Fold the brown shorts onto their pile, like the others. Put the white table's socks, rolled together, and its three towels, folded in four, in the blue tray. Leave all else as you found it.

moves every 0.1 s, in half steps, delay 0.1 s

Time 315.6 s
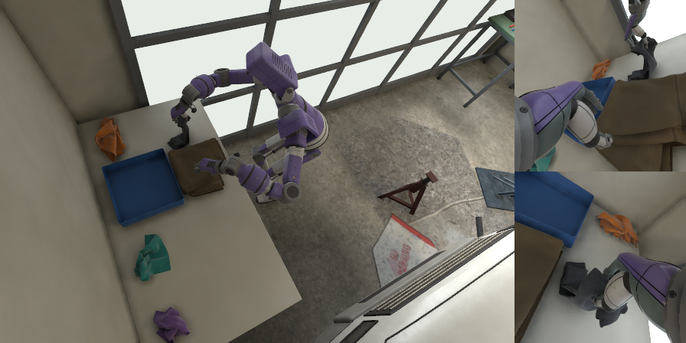C560 R447837505525597504405526483009t515532624i521556625m504557624r487553622e497808568 L482824424484599505593517468051t515486624i521420626m504420626r488419622e580799388

R546530511504504478500
R546532511504506478500
R547534514503506475500
R543532512504506473500e503504508
R533526510504506473500e497492505
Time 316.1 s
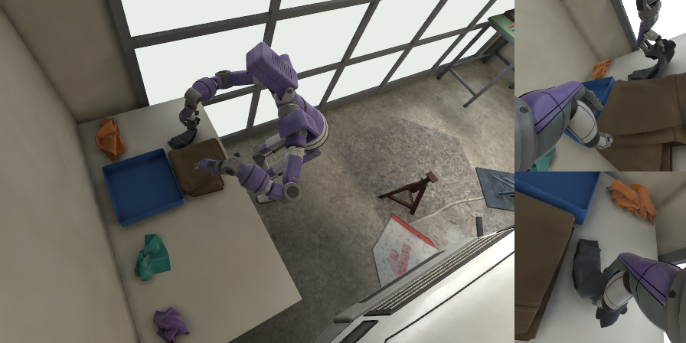C560 R458845508543590506411543488009t515532624i521556625m504557624r487553622e498812569 L482824424484599505593517468051t515486624i521420626m504420626r488419622e580799388

R523522507505506471500e494484499
R513518504503504470500e491480491
R508514502503502470500e490476484
R505512503503502472500e490478479
R502512501503502472500e494484472
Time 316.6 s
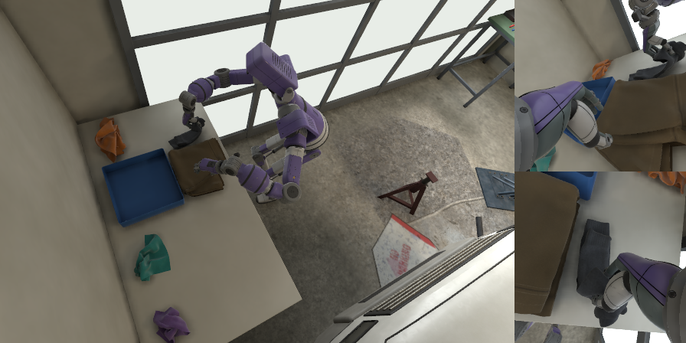C560 R464849509565576507425565493009t515532624i521556625m504557624r487553622e497808568 L482824424484599505593517468051t515486624i521420626m504420626r488419622e580799388

R497516501502502470500
R484522496502502470500
R474526494503502472500
R475524492503502479500
R482516496502502487500
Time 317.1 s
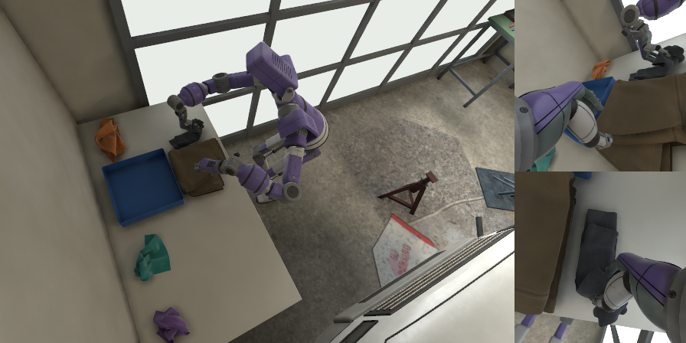C560 R461854509582556507444583495009t515532624i521556625m504557624r487553622e495804554 L482824424484599505593517468051t515486624i521420626m504420626r488419622e580799388

R489508499
R496504500501500498500
R499502502
R500500500
hold
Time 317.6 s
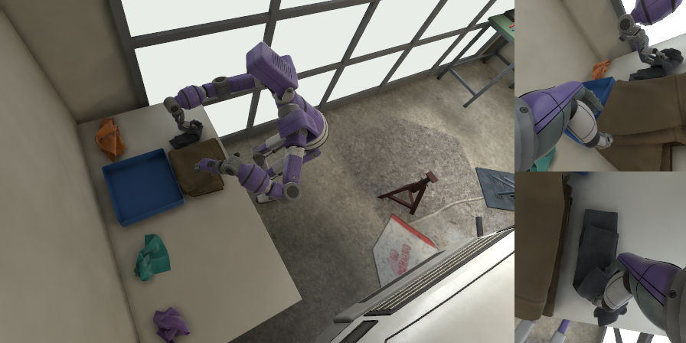C560 R460855508585552507448585496009t515532624i521556625m504557624r487553622e496800543 L482824424484599505593517468051t515486624i521420626m504420626r488419622e580799388

hold
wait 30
R500500496499496502500
R500502491499488506500
R500502487498482508500
R500502487498480508500
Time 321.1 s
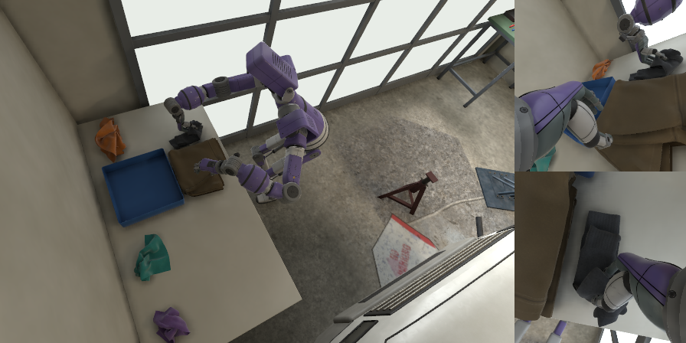C560 R460856507583555511445584493009t515533624i521556625m504557624r487553622e496801543 L482824424484599505593517468051t515486624i521420626m504420626r488419622e580799388

R499502484498478508500
R499504484497476510500
R502502483496476509500
R501502485496478509500
R501504485497478510500
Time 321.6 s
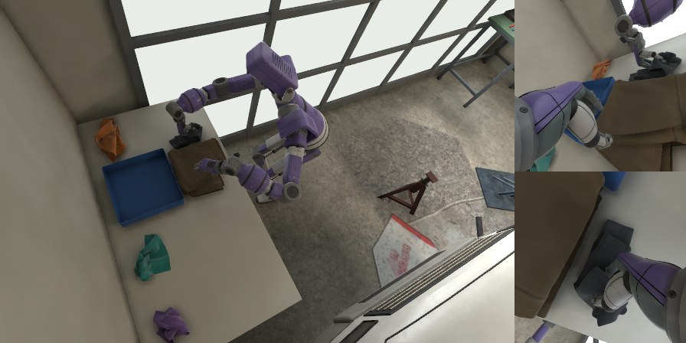C560 R459857503573563527442578478008t516533624i521556625m504557624r487553622e496801542 L482824424484599505593517468051t515486624i521420626m504420626r488419622e580799388

R501504485497478510500
R502502487499484506500
R499502493498490504500
R500500496499494502500
hold
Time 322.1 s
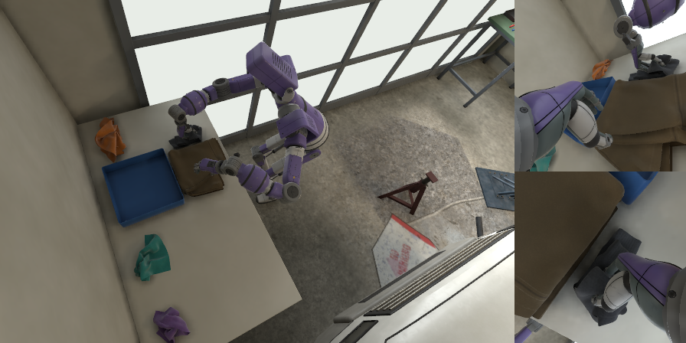C560 R459857501566567535441574469008t517533624i521556625m504557624r487553622e496802542 L482824424484599505593517468051t515486624i521420626m504420626r488419622e580799388

hold
hold
R500500500498500504500
R500500500497500505500t500517495
R499500502495500506500t500513496i500493497m500498499r501501500
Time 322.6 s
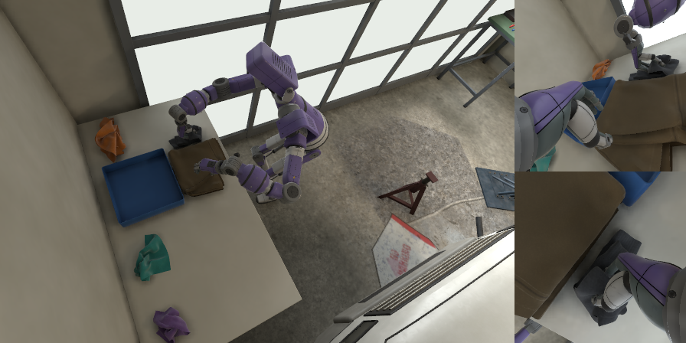C560 R459857501564568535439573468008t517533624i521556625m504557624r487553622e496803544 L482824424484599505593517468051t515486624i521420626m504420626r488419622e580799388

R496498500494500508500t499505499i500500499m500502500r501506500
R495498497495500511500t498499500i500505500m500505501r500508500
R494498495495500511500t498498500i500505500r500508500
R492498494494500508500t499495500i500507500m500507500r500508500
R489498495493500510500t499497500i500504500m500505500r500504500
